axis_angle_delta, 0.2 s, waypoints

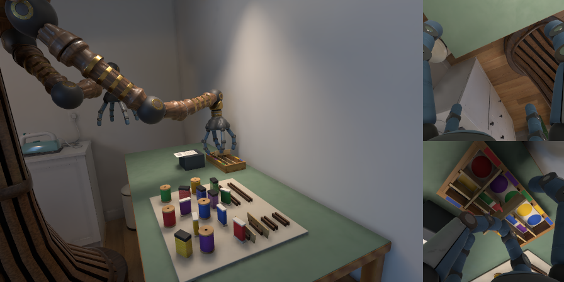R 774 -351 81, -3 -8 -100, -34 -93 9, 0, tips 0 5 169, 84 0 179, 0 19 181, -65 0 179. L 447 139 252, 0 0 -100, 0 -100 0, 195, tips 0 110 179, 110 0 179, 0 -110 179, -110 0 179. Base. Camera -55 -1157 409, 67 70 -24, 71 -70 -5

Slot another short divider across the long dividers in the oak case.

right position: 0.1 0.4 0.0; rotation: -0.88 0.47 -0.01 2.8; gripper: 0.1; thumb: 0.0 0.7 -0.6; index: 0.0 0.0 0.0; middle: 0.0 -1.4 -0.7; ring: 0.0 0.0 0.0
left position: 0.0 0.0 0.0; rotation: -0.41 -0.85 0.32 0.1
base: 0.0 0.0 0.0
